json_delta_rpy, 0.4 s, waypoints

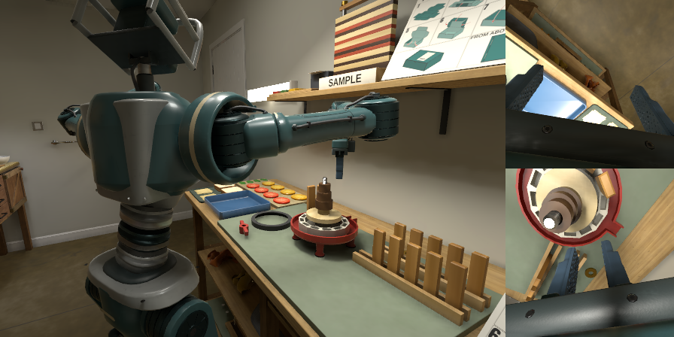R 530 -297 257, 1 -1 -100, 97 26 0, 30. L 302 359 353, 0 0 -100, 0 100 0, 110. Base. Camera -351 -561 461, 80 56 -20, 57 -82 -2

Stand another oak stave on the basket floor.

{"right": {"position": {"x": -64.8, "y": -81.8, "z": -30.0}, "rotation": {"roll": 0.3, "pitch": 0.5, "yaw": -26.8}}, "left": {"position": {"x": -0.8, "y": -0.5, "z": 0.1}}, "base": {"forward": 0.3, "left": -0.1, "turn_left": 0.1}}
